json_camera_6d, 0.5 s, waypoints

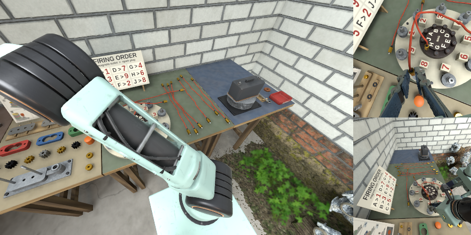R -393 -18 601, 25 29 92, 83 42 -36, 16. Base. Camera 591, 0 -65 -76
{"arm": {"position": [-0.393, -0.018, 0.601], "rotation": [0.495, -0.858, 0.137, 0.831, 0.421, -0.364], "gripper": 0.016}, "base": [0.000, 0.000, 0.000]}

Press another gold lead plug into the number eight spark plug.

{"arm": {"position": [-0.393, 0.011, 0.607], "rotation": [0.369, -0.929, -0.016, 0.882, 0.356, -0.308], "gripper": 0.000}, "base": [0.000, 0.000, 0.000]}
